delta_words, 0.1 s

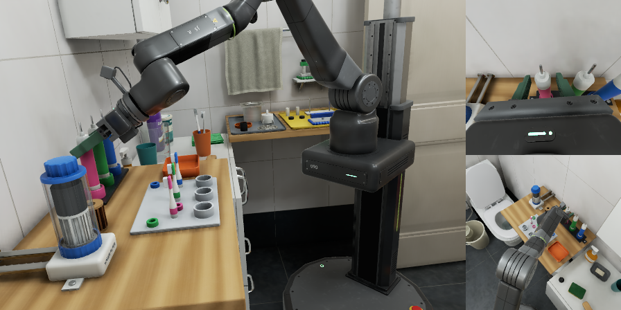R -332 190 686, -85 51 -12, -14 0 99, 52. Camera 313, -2 32 95, 100 7 0

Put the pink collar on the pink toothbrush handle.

R right 6 up 5 away 1 tipaway 0
